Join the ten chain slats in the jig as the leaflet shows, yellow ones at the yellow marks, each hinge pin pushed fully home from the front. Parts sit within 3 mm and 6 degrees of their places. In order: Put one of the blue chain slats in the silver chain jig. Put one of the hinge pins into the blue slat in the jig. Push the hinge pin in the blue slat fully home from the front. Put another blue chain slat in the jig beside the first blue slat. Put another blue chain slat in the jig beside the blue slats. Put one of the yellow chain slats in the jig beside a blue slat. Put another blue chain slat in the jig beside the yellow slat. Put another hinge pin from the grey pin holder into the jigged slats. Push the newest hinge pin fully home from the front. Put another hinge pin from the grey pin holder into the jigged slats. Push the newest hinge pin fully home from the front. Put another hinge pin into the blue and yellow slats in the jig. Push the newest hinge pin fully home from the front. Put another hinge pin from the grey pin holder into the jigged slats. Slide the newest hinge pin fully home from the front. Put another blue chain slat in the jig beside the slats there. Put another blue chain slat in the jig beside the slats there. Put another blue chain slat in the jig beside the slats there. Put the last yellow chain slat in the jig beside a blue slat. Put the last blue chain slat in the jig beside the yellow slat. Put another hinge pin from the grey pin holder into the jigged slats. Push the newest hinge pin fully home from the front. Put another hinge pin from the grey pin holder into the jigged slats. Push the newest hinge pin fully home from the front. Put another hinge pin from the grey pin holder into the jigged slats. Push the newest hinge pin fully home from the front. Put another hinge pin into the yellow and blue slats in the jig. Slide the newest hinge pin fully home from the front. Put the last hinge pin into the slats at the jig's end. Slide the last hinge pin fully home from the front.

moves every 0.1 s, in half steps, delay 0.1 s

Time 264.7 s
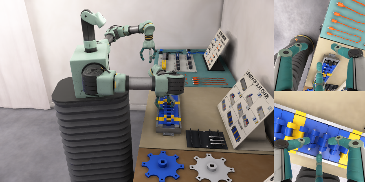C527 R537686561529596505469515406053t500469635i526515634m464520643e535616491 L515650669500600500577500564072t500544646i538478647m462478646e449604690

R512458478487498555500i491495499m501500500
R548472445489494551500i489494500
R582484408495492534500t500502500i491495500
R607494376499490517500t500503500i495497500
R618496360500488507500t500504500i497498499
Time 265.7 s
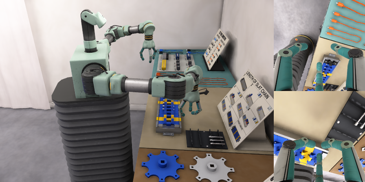C527 R571681522499600500479500402033t500480632i512507632m465520643e531610464 L515650669500600500577500564072t500544646i538478647m462478646e449604690

R623504356501488497500t500502500m509495490
R617512362501488497500t500502501i501501501m508495491
R594536386499488498500t500503500m508495494
R562564425499492498500t500503500m508496498
R530578461t500503500m511494499
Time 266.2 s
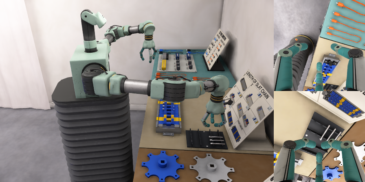C527 R592685497499600500487500401023t500482633i512507633m477513633e531613464 L515650669500600500577500564072t500544646i538478647m462478646e449604690

R509574485t500503500m511494500
R500552496t500500499i499499499m501499499
Rt500503498i496497497m502499497
Rt500499500i499499499m502499499
Rt500502499i497499498m505497498
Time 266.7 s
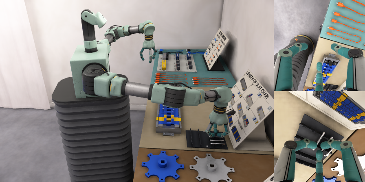C527 R594696495500600500487500401013t500485631i510505631m485509631e531619466 L515650669500600500577500564072t500544646i538478647m462478646e449604690

Ri498499499m505497499
Rt500502499
Rt500499501i502501501m499501501
Rt500500502i504502503m498501503
Rm498501502
hold
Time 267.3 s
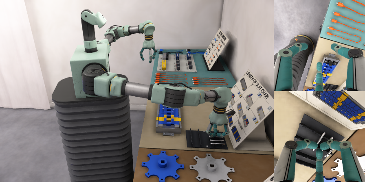C527 R594696495500600500487500401011t500486632i511506632m488507632e531619466 L515650669500600500577500564072t500544646i538478647m462478646e449604690

Ri501501500
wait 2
R496500498
R496506498
R496510498
R496512498
R497512499
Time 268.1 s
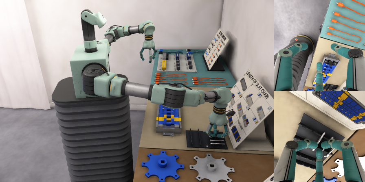C527 R594697495500600500487500401012t500486633i512507632m488507632e531620466 L515650669500600500577500564072t500544646i538478647m462478646e449604690

R497512499
R497512499
R496512498
R496510498
hold
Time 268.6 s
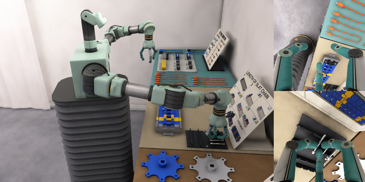C527 R594700495500600500487500401012t500486633i512507632m488507632e531622467 L515650669500600500577500564072t500544646i538478647m462478646e449604690

Rm500500501
hold
Rm499500502
hold
hold
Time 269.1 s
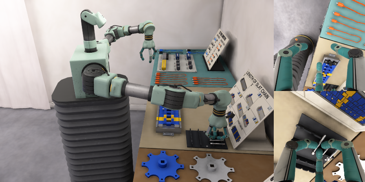C527 R594700495500600500487500401011t500486633i512507632m489506631e531622467 L515650669500600500577500564072t500544646i538478647m462478646e449604690

Rt500504500i497498500m502499502
Rt500505500i496498501m503498502
Rt500503500i496498500m503498501
Rt500499500i496497500m503497501
Rt500499499i495497499m504496500
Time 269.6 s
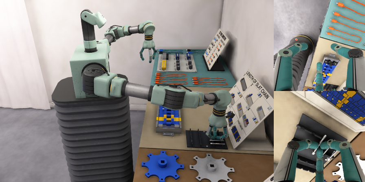C527 R594700495500600500487500401005t500488633i509506633m492506633e531622467 L515650670500600500577500564072t500544646i538478647m462478646e449604690

Ri495497499
Rt500503498i498499498m501498498
R497504499t500505498i496497496m503497496
R497500499
R496486498i496497496
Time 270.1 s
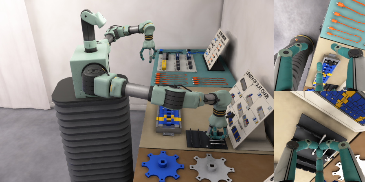C527 R594700495500600500487500401003t500488633i507505633m493505633e531622467 L515650669500600500577500564072t500544646i538478647m462478646e449604690

R496464498t500504498
R494430499
R485404507i497497497m503497497
R453408531t500503498e492450467
R415428560
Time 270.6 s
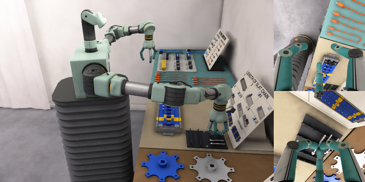C527 R592688497501600500487500401003t500488632i507505633m493505633e531614463 L515650669500600500577500564072t500544646i538478647m462478646e449604690

R380458583
R362478596
R354492602
R351496605t500504498
R349498606i496497496m504497496
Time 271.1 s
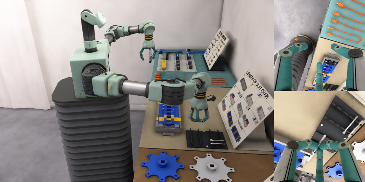C527 R567683515501600499487500401003t500488632i507505633m493505633e528611457 L515650669500600500577500564072t500544646i538478647m462478646e449604690

R349498606m503497497
R350498604i497497497
R350498604
R350498604t500503499
R355502601
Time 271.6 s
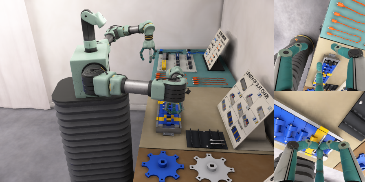C527 R538683537501600499487500401003t500489632i507505633m493505633e532613468 L515650669500600500577500564072t500544646i538478647m462478646e449604690

R380522583
R411544562
R448554534
R473550514
R489532502
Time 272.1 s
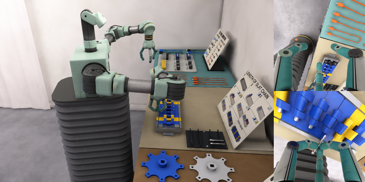C527 R522691550500600499487499401003t500489633i507505633m493505633e534621482 L515650670500600500577500564072t500544646i538478647m462478646e449604690

hold
hold
hold
hold
hold
